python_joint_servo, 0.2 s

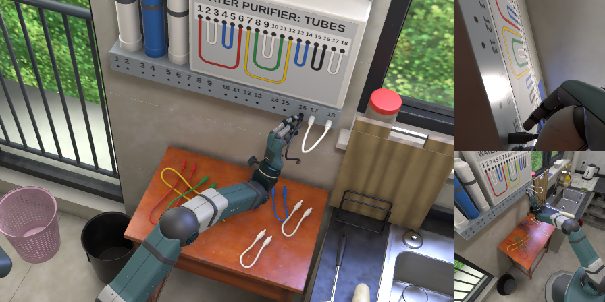R joints 19 51 74 -90 -9, 783 -239 420, 86 -40 31, -25 22 95, 14, tips 14 27 124, 15 68 126, 7 43 71. Torso joints 513. Base. Camera -333 -455 1649, 59 22 -78, 40 -91 4
arm.servo_j([0.332, 0.883, 1.298, -1.572, -0.156])
arm.gripper.move(0.014)
arm.move_thumb(0.014, 0.027, 0.124)
arm.move_index(0.015, 0.068, 0.126)
arm.move_middle(0.007, 0.043, 0.071)
torso.move(0.513)
base.move(0.000, 0.000, 0.000)

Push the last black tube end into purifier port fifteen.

arm.servo_j([0.330, 0.807, 1.456, -1.616, -0.171])
arm.gripper.move(0.015)
arm.move_thumb(0.015, 0.025, 0.124)
arm.move_index(0.016, 0.068, 0.125)
arm.move_middle(0.007, 0.042, 0.073)
